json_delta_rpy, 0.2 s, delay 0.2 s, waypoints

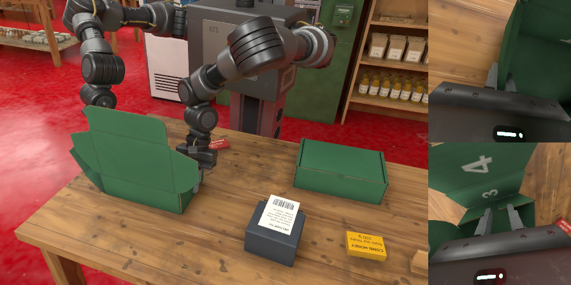R 534 -138 84, -16 -4 -99, -97 -19 16, 34. L 479 96 30, 34 8 -94, 23 -97 0, 10. Base. Camera 1038 535 665, -69 -45 -56, -55 83 1

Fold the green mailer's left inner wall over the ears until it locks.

{"right": {"position": {"x": 2.4, "y": -0.2, "z": -12.6}, "rotation": {"roll": 0.3, "pitch": 0.6, "yaw": 0.4}, "grip": 0.33}, "left": {"position": {"x": 0.0, "y": -0.2, "z": -20.5}, "rotation": {"roll": -0.6, "pitch": 0.2, "yaw": 0.1}, "grip": 0.07}}
